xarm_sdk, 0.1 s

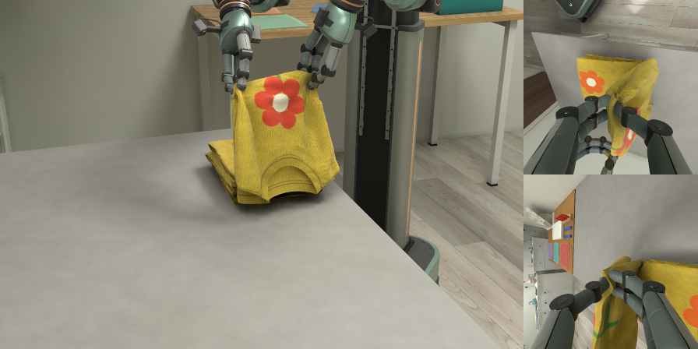R 805 36 1015, 62 39 -68, -41 -59 -70, 0, tips 0 -9 145, 12 5 146, -12 6 146. L 702 129 1015, 6 -40 -92, 67 69 -25, 2, tips 0 11 146, 12 -7 147, -12 -8 146. Base. Camera 1922 667 1379, -82 -43 -39, -46 89 -1
right.set_servo_cartesian([804.6, 35.6, 1015.2, -134.3, -11.8, -46.5])
right.set_gripper_position(0)
right.move_thumb(0.0, -9.2, 144.6)
right.move_index(11.5, 5.2, 145.8)
right.move_middle(-11.5, 6.4, 145.7)
left.set_servo_cartesian([701.9, 129.5, 1015.0, -164.5, 17.9, 140.7])
left.set_gripper_position(12)
left.move_thumb(0.0, 11.3, 145.7)
left.move_index(11.5, -7.1, 147.2)
left.move_middle(-11.5, -7.9, 146.4)
base.move(0.0, 0.0, 0.0)

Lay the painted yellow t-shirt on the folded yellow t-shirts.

right.set_servo_cartesian([804.3, 35.0, 1015.3, -134.2, -11.7, -46.5])
right.move_thumb(0.0, 17.5, 128.2)
right.move_index(11.5, -15.0, 135.0)
right.move_middle(-11.5, -13.2, 135.6)
left.set_servo_cartesian([701.6, 128.9, 1015.3, -164.5, 18.0, 140.7])
left.set_gripper_position(0)
left.move_thumb(0.0, -17.8, 128.5)
left.move_index(11.5, 16.5, 134.6)
left.move_middle(-11.5, 13.6, 135.2)
base.move(-6.8, -7.6, 0.0)
